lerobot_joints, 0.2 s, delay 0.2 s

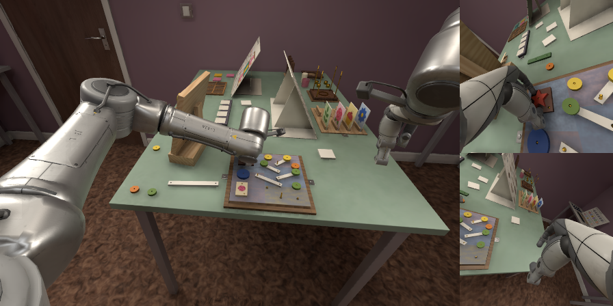R joints 125 57 -110 105 -94 64 -96, 604 -117 242, 0 0 -100, 98 -18 0, 24, tips 15 23 122, 17 79 124, 6 47 80, -11 43 71. L joints 81 52 -92 102 52 -81 116, 722 223 32, -1 -1 -100, -78 -63 2, 21, tips 16 -26 122, 17 -78 123, 7 -47 76, -11 -44 67. Torso joints 618. Base. Head 23 37. Camera 136 34 530, 73 31 -61, 39 -92 0
{"right_j1.pos": 125.4, "right_j2.pos": 56.9, "right_j3.pos": -109.6, "right_j4.pos": 105.2, "right_j5.pos": -93.7, "right_j6.pos": 63.7, "right_j7.pos": -95.9, "right_grip.pos": 23, "right_thumb_x.pos": 15.1, "right_thumb_y.pos": 22.7, "right_thumb_z.pos": 122.2, "right_index_x.pos": 17.0, "right_index_y.pos": 79.0, "right_index_z.pos": 123.6, "right_middle_x.pos": 6.3, "right_middle_y.pos": 47.3, "right_middle_z.pos": 79.8, "right_ring_x.pos": -10.7, "right_ring_y.pos": 43.5, "right_ring_z.pos": 70.9, "left_j1.pos": 80.8, "left_j2.pos": 51.5, "left_j3.pos": -92.1, "left_j4.pos": 102.1, "left_j5.pos": 52.4, "left_j6.pos": -81.5, "left_j7.pos": 115.5, "left_grip.pos": 20, "left_thumb_x.pos": 15.6, "left_thumb_y.pos": -25.9, "left_thumb_z.pos": 122.5, "left_index_x.pos": 17.0, "left_index_y.pos": -77.9, "left_index_z.pos": 123.2, "left_middle_x.pos": 6.7, "left_middle_y.pos": -47.4, "left_middle_z.pos": 76.4, "left_ring_x.pos": -10.6, "left_ring_y.pos": -44.1, "left_ring_z.pos": 67.3, "t1.pos": 617.8, "forward.pos": 0.0, "left.pos": 0.0, "turn_left.pos": 0.0, "pan.pos": 22.7, "tilt.pos": 37.2}

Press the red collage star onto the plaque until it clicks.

{"right_j1.pos": 125.4, "right_j2.pos": 56.9, "right_j3.pos": -109.6, "right_j4.pos": 105.2, "right_j5.pos": -93.7, "right_j6.pos": 63.7, "right_j7.pos": -95.9, "right_grip.pos": 23, "right_thumb_x.pos": 15.5, "right_thumb_y.pos": 23.3, "right_thumb_z.pos": 122.2, "right_index_x.pos": 17.1, "right_index_y.pos": 78.4, "right_index_z.pos": 123.6, "right_middle_x.pos": 6.2, "right_middle_y.pos": 46.9, "right_middle_z.pos": 79.0, "right_ring_x.pos": -11.2, "right_ring_y.pos": 43.2, "right_ring_z.pos": 70.1, "left_j1.pos": 81.1, "left_j2.pos": 51.7, "left_j3.pos": -91.8, "left_j4.pos": 102.3, "left_j5.pos": 52.8, "left_j6.pos": -81.8, "left_j7.pos": 115.3, "left_grip.pos": 20, "left_thumb_x.pos": 15.7, "left_thumb_y.pos": -25.6, "left_thumb_z.pos": 122.5, "left_index_x.pos": 17.1, "left_index_y.pos": -76.8, "left_index_z.pos": 123.3, "left_middle_x.pos": 6.7, "left_middle_y.pos": -47.1, "left_middle_z.pos": 79.1, "left_ring_x.pos": -10.6, "left_ring_y.pos": -43.1, "left_ring_z.pos": 71.3, "t1.pos": 617.8, "forward.pos": 0.0, "left.pos": -0.1, "turn_left.pos": 0.0, "pan.pos": 22.7, "tilt.pos": 37.2}
